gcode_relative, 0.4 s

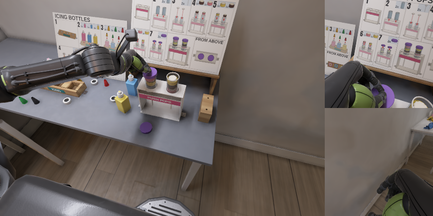R 518 -453 1048, 57 20 -80, 32 -95 0, 26, tips 15 18 124, 15 75 126, 6 43 74, -10 40 66, -21 39 59. L 530 194 1017, 35 -56 -75, -85 -53 -1, 0, tips 19 -42 121, 18 -53 122, 6 -44 69, -10 -40 61, -21 -39 55. Base. Head 15 52. Camera 93 18 1393, 59 16 -79, 26 -96 0

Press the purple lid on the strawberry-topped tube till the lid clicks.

T1 G91 G1 X0.3 Y0.4 Z0.0
T2 G91 G1 X0.9 Y1.5 Z11.2 A0.0 B0.0 C0.0 S45.9
T2 M100 (thumb) -1.3 34.9 2.6
T2 M100 (index) -3.6 -35.9 3.2
T2 M100 (middle) 0.0 -0.1 4.9
T2 M100 (ring) 0.2 0.1 4.3
T2 M100 (little) -1.0 0.0 3.8
